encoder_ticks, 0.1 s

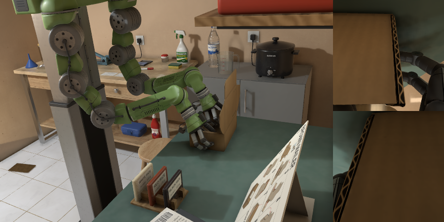R joints -33 -4 22 85 125 90 99, 555 -22 14, 62 -14 -77, 8 99 -12, 5, tips 18 -11 129, 18 10 127, -18 10 129, -18 -11 129. L joints -3 -17 31 94 148 93 66, 534 188 19, 50 4 -86, -2 100 3, 21, tips 19 19 130, 18 -18 130, -18 -19 130, -18 19 130. Torso joints 724. Base. Camera 911 -1050 672, -43 81 -41, 90 43 -9
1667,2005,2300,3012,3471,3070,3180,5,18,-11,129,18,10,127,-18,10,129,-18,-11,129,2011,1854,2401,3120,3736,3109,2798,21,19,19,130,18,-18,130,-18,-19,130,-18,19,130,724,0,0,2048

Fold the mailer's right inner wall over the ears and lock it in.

1667,2003,2296,3011,3473,3061,3186,0,18,1,121,18,-2,119,-18,-8,117,-18,8,116,2015,1858,2413,3110,3727,3156,2770,22,19,18,130,18,-18,130,-18,-18,130,-18,19,130,724,0,0,2048
